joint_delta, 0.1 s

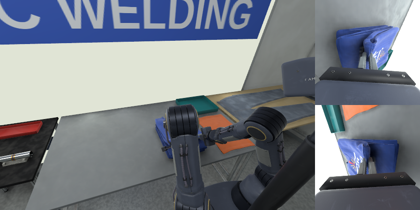R joints -78 49 -65 132 -24 -14 -37, 460 -92 913, 71 1 -70, -70 -1 -71, 6. L joints -35 25 -19 134 23 -22 -107, 458 88 913, 70 -21 -68, 70 2 72, 8. Torso joints 470. Base. Camera -129 413 1614, 80 -27 -54, -30 -95 3

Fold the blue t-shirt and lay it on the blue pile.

R484528494525521467505498 L510507516525482466516496 B500500500
